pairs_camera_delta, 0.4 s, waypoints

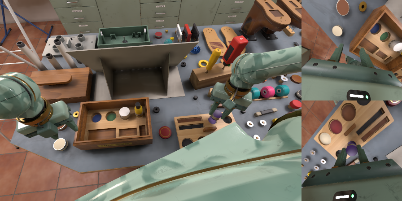R 252 49 545, -8 65 75, -92 -34 19, 33. L -274 98 461, 0 52 85, 90 -37 23, 51. Base. Head -25 60. Camera 570, 0 -51 -86

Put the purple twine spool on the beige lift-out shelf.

R: position x=+1 y=+10 z=+12 rotation rx=+0.0 ry=+0.2 rz=+0.0 grip=-6 | L: position x=+0 y=+0 z=+0 | base forward=+0 left=+0 turn_left=+0.0
